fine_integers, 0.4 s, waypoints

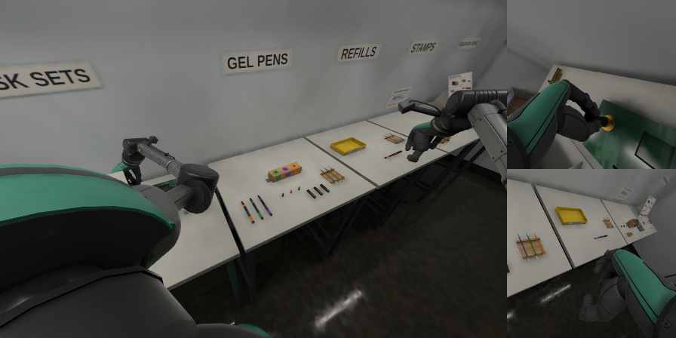R 728 -93 267, 0 -1 -100, 100 9 0, 26, tips 16 19 107, 16 76 108, 6 43 75, -10 40 66, -22 39 60. L 215 765 93, -8 -2 -100, 44 -90 -2, 8, tips 15 -32 124, 23 -51 125, 6 -58 125, -10 -43 57, -22 -42 51. Base. Head 35 38. Camera 83 49 581, 63 46 -63, 57 -82 -2
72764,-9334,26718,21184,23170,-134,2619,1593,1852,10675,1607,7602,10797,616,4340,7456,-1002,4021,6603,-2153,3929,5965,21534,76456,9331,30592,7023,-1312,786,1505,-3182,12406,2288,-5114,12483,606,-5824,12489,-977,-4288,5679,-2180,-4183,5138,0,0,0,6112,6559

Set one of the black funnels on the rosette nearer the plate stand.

72773,-9246,26730,21181,23168,-139,2676,1597,1844,10676,1580,7613,10802,618,4308,7407,-1006,4032,6562,-2129,3927,5967,21612,76585,9463,31464,2813,-1241,0,1467,-4266,12107,2232,-4901,12406,586,-5074,12185,-984,-4300,5659,-2142,-4174,5171,-1,2,-1,6112,6549
